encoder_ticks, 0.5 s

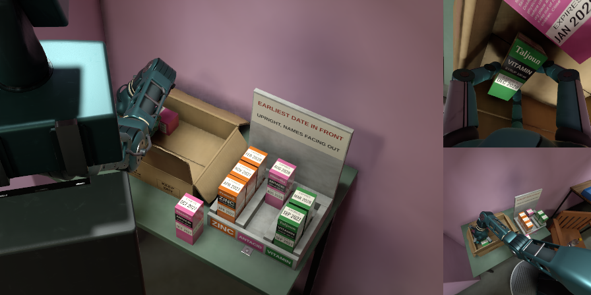R joints 26 34 57 40 -86 106, 538 -140 829, -9 8 -99, -66 -75 0, 64, tips 0 -41 153, 35 20 152, -35 20 153. Torso joints 722. Camera -524 -100 2002, 63 -17 -76, -22 -98 3
2344,2431,2694,2506,1075,3257,64,0,-41,153,35,20,152,-35,20,153,722

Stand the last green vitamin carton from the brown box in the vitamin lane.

2344,2429,2710,2505,1063,3266,43,0,-27,149,22,12,149,-22,12,149,722
